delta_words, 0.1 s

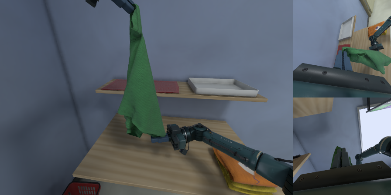R 31 366 377, -99 6 -13, 13 -1 -99, 3. L -48 -101 380, 68 46 57, -8 82 -56, 3. Base. Head 8 24. Camera 1376, 0 41 91, 100 0 0

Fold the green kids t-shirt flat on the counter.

R right 0 tipaway 0 close 1 L right 0 tipaway 0 close 3 B500500500 E500500
